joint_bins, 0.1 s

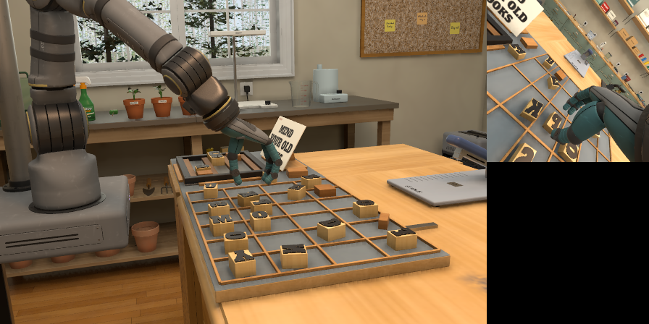R joints 75 5 34 123 42 32 -73, 404 -202 85, -1 0 -100, 100 -1 -1, 39, tips 13 14 105, 18 64 105, 4 65 106. Torso joints 533. Base. Camera 223 -943 297, 21 95 -23, 97 -23 -4

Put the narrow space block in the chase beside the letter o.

128 128 128 128 128 128 128 123 128 128 128 128 128 128 128 128 128 128 128 108 128
